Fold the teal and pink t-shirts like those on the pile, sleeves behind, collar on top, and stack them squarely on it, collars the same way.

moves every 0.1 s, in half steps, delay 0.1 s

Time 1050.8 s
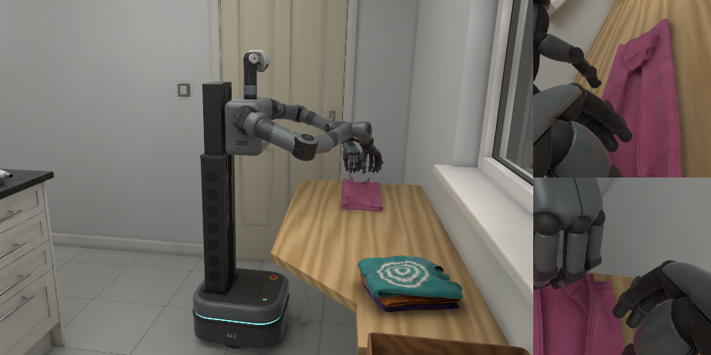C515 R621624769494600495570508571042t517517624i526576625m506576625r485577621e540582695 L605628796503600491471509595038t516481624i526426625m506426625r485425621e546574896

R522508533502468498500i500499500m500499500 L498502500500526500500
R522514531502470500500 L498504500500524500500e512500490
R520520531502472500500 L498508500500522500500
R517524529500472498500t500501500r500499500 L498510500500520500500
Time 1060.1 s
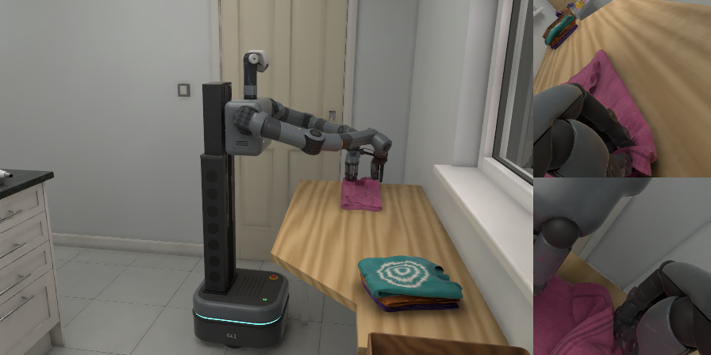C515 R631639778500600495518505598000t516552617i524554623m506557624r487552621e549582722 L603637786499600493518507598000t517456620i524442625m506443625r487449621e556583882

R494474479 L494474479502500502500
R494472477t506522487 L494472477502500502500
R494470477502500500500m500488495 L494472477504500499500
R495470472i498480490 L496470474
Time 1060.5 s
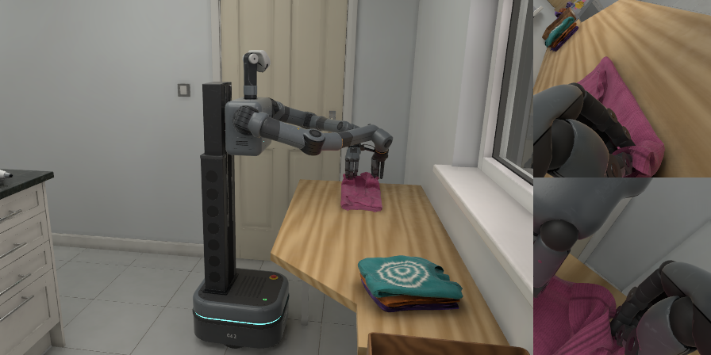C515 R630633774499600496518504598000t516552618i524554623m506557624r487551621e548581716 L602631782498600495517505598000t517456620i524442625m506443625r487449621e559581880

R493470473502500500500m500487494 L493470471502500500500
R493468471504500499500r500499500 L493468469504500499500
R493470469 L493470471
R494480479502500502500 L494478479502502500500
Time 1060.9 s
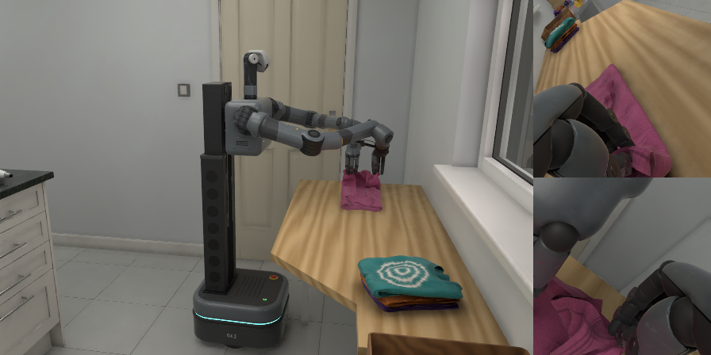C515 R629626768500600499518501598000t516552618i524554623m506557625r487551621e547581709 L601625776499600498517502598000t517456620i524442625m506443625r487449621e562579876

hold
hold
hold
R500500500
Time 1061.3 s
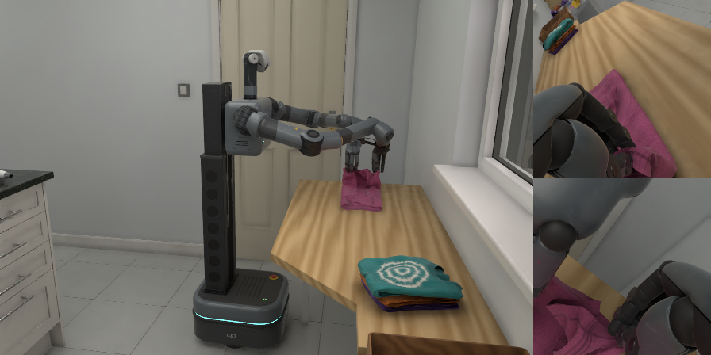C515 R628624765499600500518500598000t516552618i524554623m506557625r487550621e546580707 L600622773499600499518501598000t517456620i524442625m506443625r487449621e564578874

hold
R499492494 L499494494
R498478486502500498500e497488482 L498482486502498500500
R494468479504500497500 L496472478
